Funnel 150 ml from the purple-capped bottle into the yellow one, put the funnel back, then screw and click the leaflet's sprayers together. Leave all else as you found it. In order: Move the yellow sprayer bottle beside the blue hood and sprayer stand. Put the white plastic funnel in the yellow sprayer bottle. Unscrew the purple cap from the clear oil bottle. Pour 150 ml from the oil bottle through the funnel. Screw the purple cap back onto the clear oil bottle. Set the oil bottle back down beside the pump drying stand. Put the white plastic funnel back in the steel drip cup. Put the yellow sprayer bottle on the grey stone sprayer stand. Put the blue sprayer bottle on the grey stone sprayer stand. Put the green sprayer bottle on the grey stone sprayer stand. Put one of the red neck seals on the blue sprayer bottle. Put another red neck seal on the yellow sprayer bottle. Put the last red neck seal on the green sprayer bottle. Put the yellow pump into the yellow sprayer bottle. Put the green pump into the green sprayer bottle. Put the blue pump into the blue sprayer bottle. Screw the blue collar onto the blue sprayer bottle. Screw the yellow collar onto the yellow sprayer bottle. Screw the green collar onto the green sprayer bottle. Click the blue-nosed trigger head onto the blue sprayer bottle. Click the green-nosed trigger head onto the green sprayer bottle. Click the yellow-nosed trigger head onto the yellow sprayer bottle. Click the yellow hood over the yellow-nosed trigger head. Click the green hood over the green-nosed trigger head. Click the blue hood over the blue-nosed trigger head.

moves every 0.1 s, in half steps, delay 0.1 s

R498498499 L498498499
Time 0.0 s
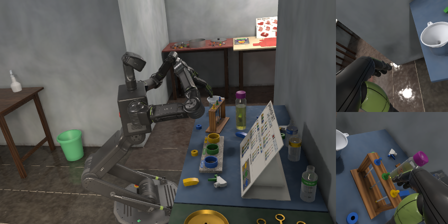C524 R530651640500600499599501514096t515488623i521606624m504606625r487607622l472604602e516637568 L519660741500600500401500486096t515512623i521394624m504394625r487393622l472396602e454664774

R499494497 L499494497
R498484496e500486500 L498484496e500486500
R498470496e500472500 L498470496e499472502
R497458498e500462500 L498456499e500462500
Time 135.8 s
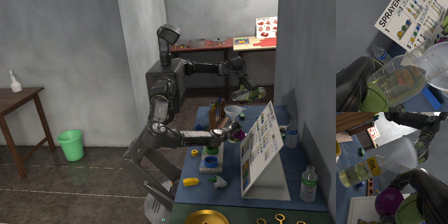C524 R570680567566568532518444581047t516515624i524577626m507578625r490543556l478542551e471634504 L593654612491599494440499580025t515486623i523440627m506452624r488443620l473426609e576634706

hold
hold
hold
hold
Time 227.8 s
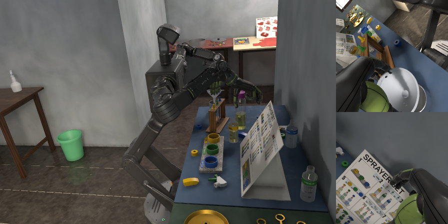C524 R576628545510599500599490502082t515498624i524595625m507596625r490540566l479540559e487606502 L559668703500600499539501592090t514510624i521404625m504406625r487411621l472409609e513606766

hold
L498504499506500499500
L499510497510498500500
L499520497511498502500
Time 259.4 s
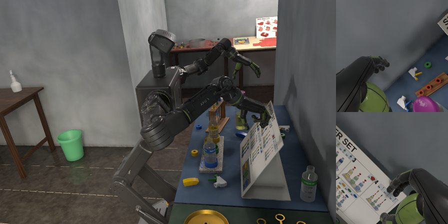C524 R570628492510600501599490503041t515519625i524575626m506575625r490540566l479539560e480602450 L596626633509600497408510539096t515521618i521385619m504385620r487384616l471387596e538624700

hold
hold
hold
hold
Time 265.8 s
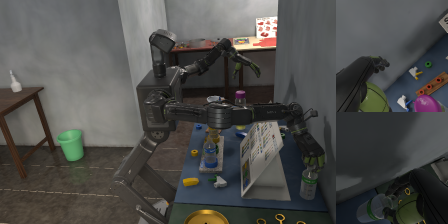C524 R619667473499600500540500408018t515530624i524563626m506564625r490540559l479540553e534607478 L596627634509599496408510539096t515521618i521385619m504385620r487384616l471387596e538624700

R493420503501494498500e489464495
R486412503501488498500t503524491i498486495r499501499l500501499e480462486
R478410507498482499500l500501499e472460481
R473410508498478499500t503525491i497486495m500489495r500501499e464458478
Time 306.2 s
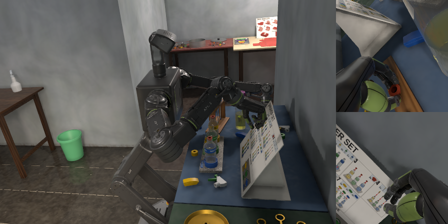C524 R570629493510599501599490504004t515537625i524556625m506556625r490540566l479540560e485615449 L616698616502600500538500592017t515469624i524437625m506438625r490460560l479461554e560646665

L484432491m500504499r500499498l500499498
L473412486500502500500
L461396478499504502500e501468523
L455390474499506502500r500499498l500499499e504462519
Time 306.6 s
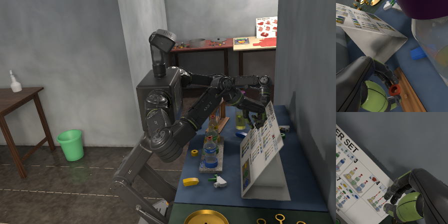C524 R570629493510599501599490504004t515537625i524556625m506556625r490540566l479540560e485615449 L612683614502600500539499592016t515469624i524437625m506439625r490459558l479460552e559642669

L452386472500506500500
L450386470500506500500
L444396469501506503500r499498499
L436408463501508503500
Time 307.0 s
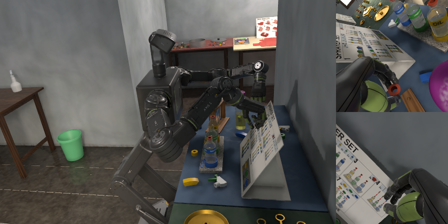C524 R570629493510599501599490504004t515537625i524556625m506556625r490540566l479540560e485615449 L601659607502600500543499590016t514469624i524437625m506440625r490458556l478459551e560634673

L427432455499508502500
L412460444499506502500e505490496
L399482438499506502500e504502491
L393492436499506502500e506508485
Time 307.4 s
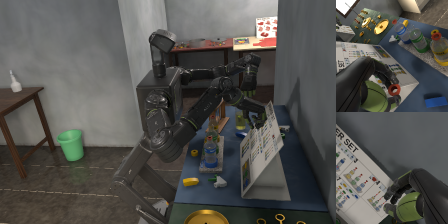C524 R570629493510599501599490504004t515537625i524556625m506556625r490540566l479540560e485615449 L584647596502600500548499588016t514469624i524437625m506440625r490457556l478459551e562630672

L393498434499508502500
L393504434499508502500
L393510434499508502500
L393522436499508502500
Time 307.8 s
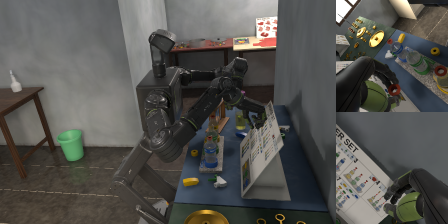C524 R570629493510599501599490504004t515537625i524556625m506556625r490540566l479540560e485615449 L561647582502600500553499585015t514469624i524437625m506440625r490457556l478459551e564632666

L400530441499510502500
L406536445499512502500m500501500
L426532456498510499500
L449522472498506499500
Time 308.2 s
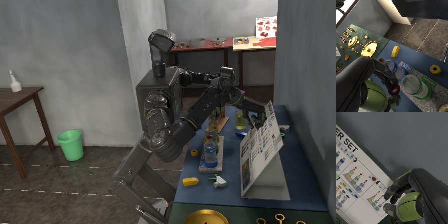C524 R570629493510599501599490504004t515537625i524556625m506556625r490540566l479540560e485615449 L540654569501600501559499580016t514468624i524436625m506439625r490457556l478459551e567636654

L472510488
L489502498499500502500
hold
hold
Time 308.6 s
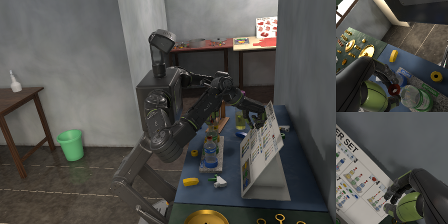C524 R570629493510599501599490504004t515537625i524556625m506556625r490540566l479540560e485615449 L536656566501600501560499580016t514468624i524436625m506439625r490457556l478459551e567638649

hold
L502500501503500507500
L503502502507500515500
L505504503511500522500
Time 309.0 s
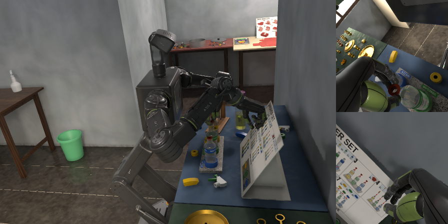C524 R570629493510599501599490504004t515537625i524556625m506556625r490540566l479540560e485615449 L536657566497600502561500580016t514468624i524436625m506439625r490457556l478459551e567639649

L506506502512500525500
L503510502509500518500
L499514502506500509500
L498514503
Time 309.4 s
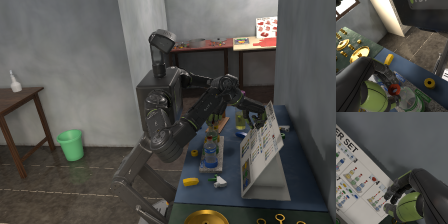C524 R570629493510599501599490504004t515537625i524556625m506556625r490540566l479540560e485615449 L537658566482598509560503580016t514468624i524436625m506439625r490457556l478459551e567641647

L498512503
L499506502
hold
hold
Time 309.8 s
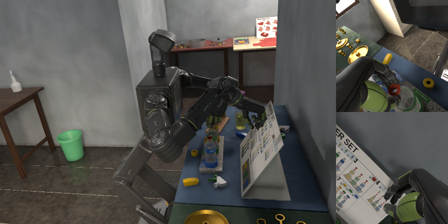C524 R570629493510599501599490504004t515537625i524556625m506556625r490540566l479540560e485615449 L536660566482598510560503580015t514468624i524436625m506440624r490457556l478459551e566642647

L499498502
hold
hold
hold
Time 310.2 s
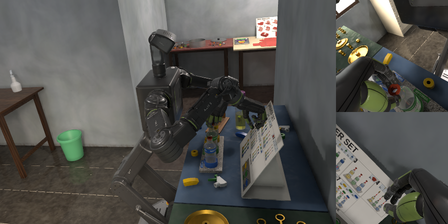C524 R570629493510599501599490504004t515537625i524556625m506556625r490540566l479540560e485615449 L536660566482598510560503580015t514468624i524436625m506440625r490457556l478459551e566642647

hold
hold
hold
hold
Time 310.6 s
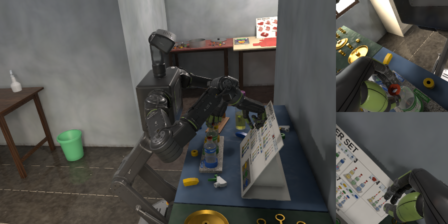C524 R570629493510599501599490504004t515537625i524556625m506556625r490540566l479540560e485615449 L536660566482598510560503580015t514468624i524436625m506440625r490457556l478459551e566642647

Lt502492498
Lt501496499i500503499m500501500
Lt500501500i500499500m500499500
Lt500502500i500498500m500497500
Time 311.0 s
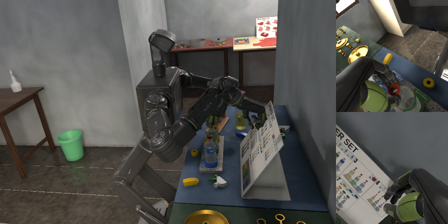C524 R570629493510599501599490504004t515537625i524556625m506556625r490540566l479540560e485615449 L536660566482598510560503580016t514469624i524436625m506440625r490457556l478459551e566642647

Lt500504500i500496500m500495500
Lt500505500i500495500m500492500r500502502l500501502
Lt501504500i500497500m500492501r500501504l501503503
Lm500493501r500502507l501502505
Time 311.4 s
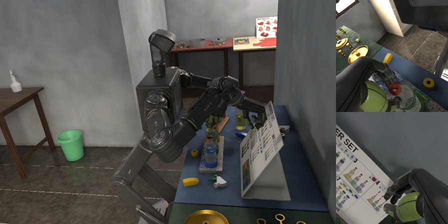C524 R570629493510599501599490504004t515537625i524556625m506556625r490540566l479540560e485615449 L536660566482598510560503580026t514474624i524431625m506433625r490458557l478459552e566642647

Lm500499500
L498492503497500498500m500501500r500500504
L497484505495500494500r500500502l500500502
L495482504490500483500r500500502
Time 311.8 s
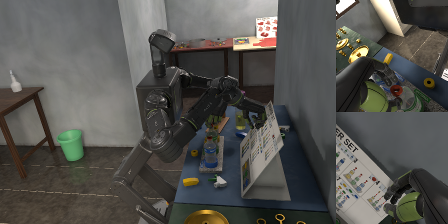C524 R570629493510599501599490504004t515537625i524556625m506556625r490540566l479540560e485615449 L536659566483598509560503580029t515475624i524431625m506430625r490459563l479461557e566642647

L491484503486500471500l500500502
L491488503486500474500r500500502
Lr500501501l501500501
hold
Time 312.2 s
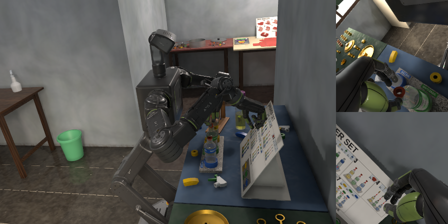C524 R570629493510599501599490504004t515537625i524556625m506556625r490540566l479540560e485615449 L535657566500600500561500580029t515475624i524431625m506431625r490459565l478461559e567639649

L499498502
Li499501500m500501500
L501498503t500496500i499505500m500505500
L506496502
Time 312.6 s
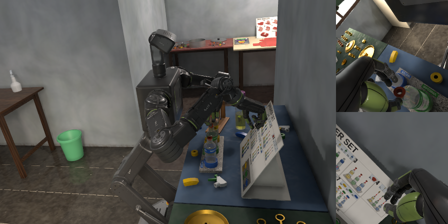C524 R570629493510599501599490504004t515537625i524556625m506556625r490540566l479540560e485615449 L536657566499600500561500580028t515475624i524431625m506431625r490460566l479461559e567639649

L512494501t500496500i500505500m500505500
L517492500t500496500i500505500m500505500
L519494501i500505500m500505500
L518498502t500497500i500505500m500505500
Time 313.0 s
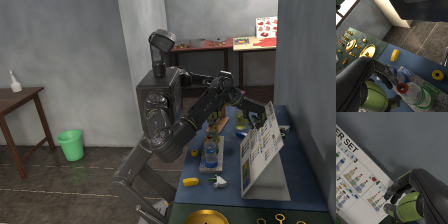C524 R570629493510599501599490504004t515537625i524556625m506556625r490540566l479540560e485615449 L539656565499600500561500580016t515469624i523438625m506438625r490460566l479461559e567639649

L515500503t500496500i500505500m500505500
L515500503
L515500503t500496500
L511500502t500499500
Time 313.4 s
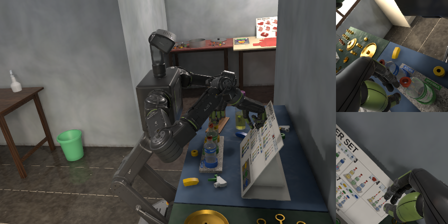C524 R570629493510599501599490504004t515537625i524556625m506556625r490540566l479540560e485615449 L543656565499600500561500580007t515465624i523444625m506444625r490460566l479461559e567639650

L505500503t500493498i499505499m500504498r500500499l500500499
Lt500499500i500501500m500501500r500500501l500500501
L499498502t500494498i500503499m500503499r500500499l500499500
Lt500503501i501498500m500498501r500500501l500500501
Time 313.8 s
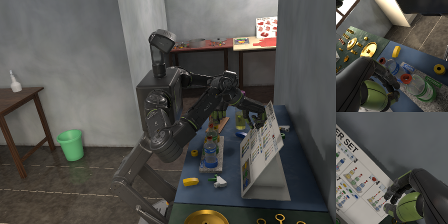C524 R570629493510599501599490504004t515537625i524556625m506556625r490540566l479540560e485615449 L544656566499600500561500580000t515461623i523446625m506446625r490460566l479461559e567639650

Lt500501501
L496500502
L494502501
L494504501
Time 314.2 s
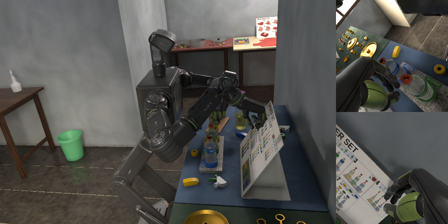C524 R570629493510599501599490504004t515537625i524556625m506556625r490540566l479540560e485615449 L544657565499600500561500580003t515462624i524445625m506444625r490460566l478461560e567639650

L494504501
L494504501
L493502503
L491502503
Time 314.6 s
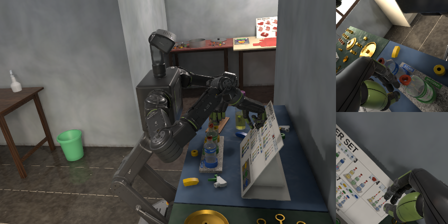C524 R570629493510599501599490504004t515537625i524556625m506556625r490540566l479540560e485615449 L543658565499600500561500580003t515462624i524445625m506444625r490460566l478461560e567639650

L491502503
L491502503
L492500504
L492500504
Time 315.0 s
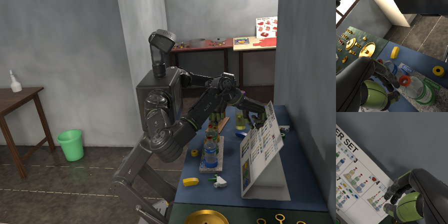C524 R570629493510599501599490504004t515537625i524556625m506556625r490540566l479540560e485615449 L541658565499600500561500580003t515462624i524445625m506444625r490460566l478461560e567640650

L491502503
hold
hold
hold
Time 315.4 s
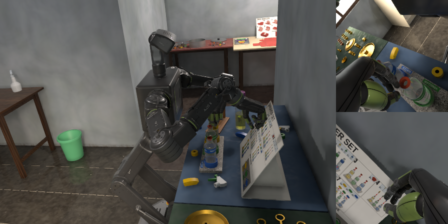C524 R570629493510599501599490504004t515537625i524556625m506556625r490540566l479540560e485615449 L540659565499600500561500580003t515462624i524445625m506444625r490460566l478461560e566640650

hold
hold
hold
hold
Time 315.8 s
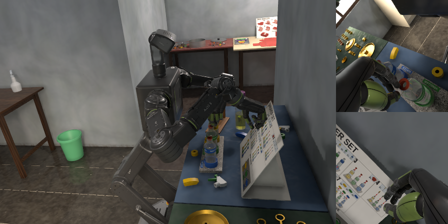C524 R570629493510599501599490504004t515537625i524556625m506556625r490540566l479540560e485615449 L540659565499600500561500580003t515462624i524445625m506444625r490460566l478461560e566640650

hold
hold
hold
hold
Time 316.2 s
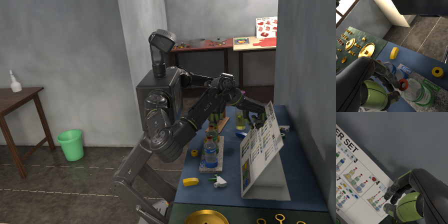C524 R570629493510599501599490504004t515537625i524556625m506556625r490540566l479540560e485615449 L540659565499600500561500580003t515462624i524445625m506444625r490460566l478461560e566640650

hold
hold
L496498502
L491498503
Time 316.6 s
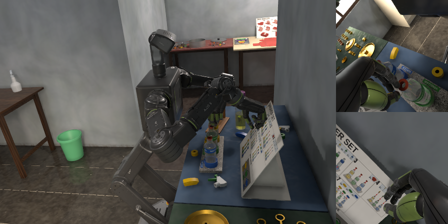C524 R570629493510599501599490504004t515537625i524556625m506556625r490540566l479540560e485615449 L540659565499600500561500580003t515462624i524445625m506444625r490460566l478461560e566640650

L485498504
L479498505
L479498505
L485502504
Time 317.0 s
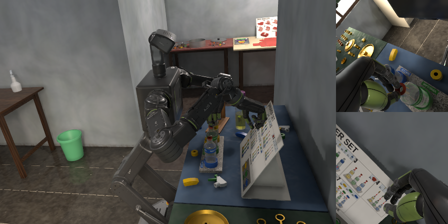C524 R570629493510599501599490504004t515537625i524556625m506556625r490540566l479540560e485615449 L537659566499600500561500580003t515462624i524445625m506444625r490460566l478461560e566641650

L493506503
L498506503
L498506503
hold
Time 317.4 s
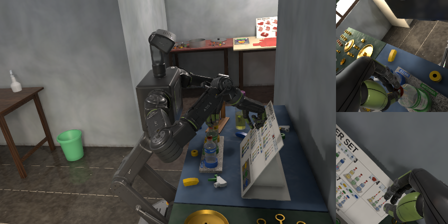C524 R570629493510599501599490504004t515537625i524556625m506556625r490540566l479540560e485615449 L536660566499600500561500580002t515462624i524445625m506444625r490460566l478461560e566641650

L499506502t500501500
hold
hold
L498494503
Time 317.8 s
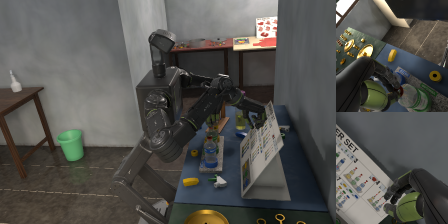C524 R570629493510599501599490504004t515537625i524556625m506556625r490540566l479540560e485615449 L536660566499600500561500580002t515462624i524445625m506444625r490460566l478461560e566641650

L498480503t500501501
L498454503
L498438503
L498440503
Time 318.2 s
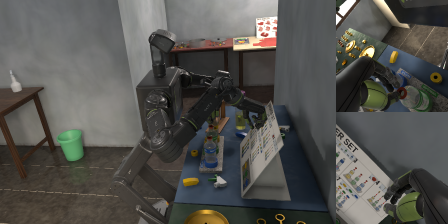C524 R570629493510599501599490504004t515537625i524556625m506556625r490540566l479540560e485615449 L536653566499600500561500580003t515463625i524445625m506444625r490460566l478461560e567639649

L498452503
L499472502
L501490503
hold
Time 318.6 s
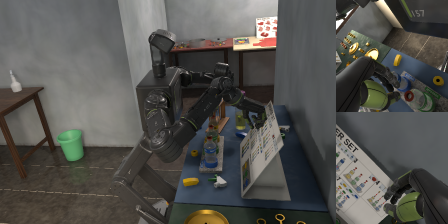C524 R570629493510599501599490504004t515537625i524556625m506556625r490540566l479540560e485615449 L536645566500600500561500580003t515463625i524445625m506444625r490460566l478461560e569633647

L498498503
Li500499501
Lt500505501i500492503m499503498
Lt500520503i500476504m499512485
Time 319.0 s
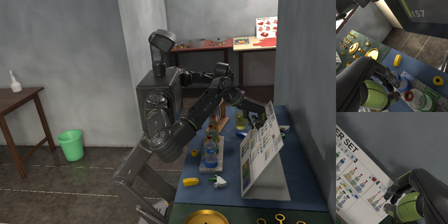C524 R570629493510599501599490504004t515537625i524556625m506556625r490540566l479540560e485615449 L536645566499600500561500580004t515463625i524444626m506444625r490460566l478461560e569632647

Lt500537501i495462500m499516466
Lt500541497i495461496m499509458
Lt500530495i492473494m501499468
Lm502496484
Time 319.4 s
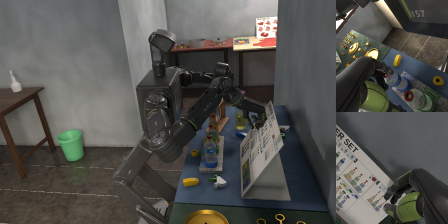C524 R570629493510599501599490504004t515537625i524556625m506556625r490540566l479540560e485615449 L536645566499600500561500580056t515502626i520402626m505460584r490460566l478461560e569632647

hold
Li499499500m500500498
Lm500500499
hold
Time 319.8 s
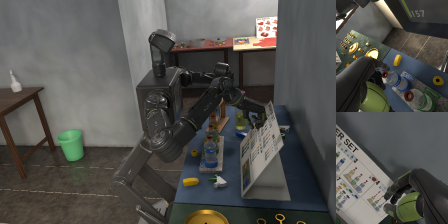C524 R570629493510599501599490504004t515537625i524556625m506556625r490540566l479540560e485615449 L536645566499600500561500580072t515512623i516394623m506457575r490460566l478461560e569632647

hold
hold
hold
hold
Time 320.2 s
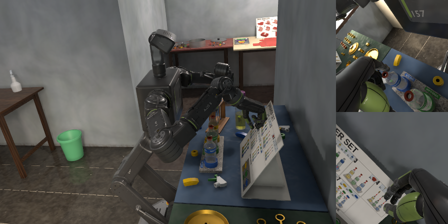C524 R570629493510599501599490504004t515537625i524556625m506556625r490540566l479540560e485615449 L536645566499600500561500580071t515512623i516394624m506456574r490460566l478461560e569632647

hold
hold
L502500528t500487502i499512502
L509500557t500482502i499517502
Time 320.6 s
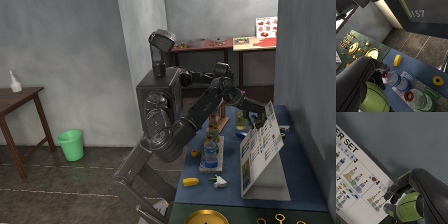C524 R570629493510599501599490504004t515537625i524556625m506556625r490540566l479540560e485615449 L536645567499600500561500579071t515511623i515395624m506456574r490460566l478461560e569632647

L517500589i500515501
L521502611t500489500i500510500
L522504624t500489500i500510500
L521502626501500498500t500488500i500511500
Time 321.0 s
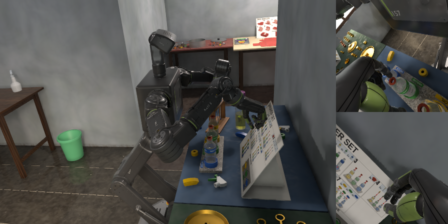C524 R570629493510599501599490504004t515537625i524556625m506556625r490540566l479540560e485615449 L540646587500600500560500580042t515492625i515414626m506456574r490460566l478461560e564635665

L521502628t500489500i500511500e418486623
L522504627t500491500i500512500e405478617
L523504625t500491500i500506500
L521502618500502500500t500497500i500506500
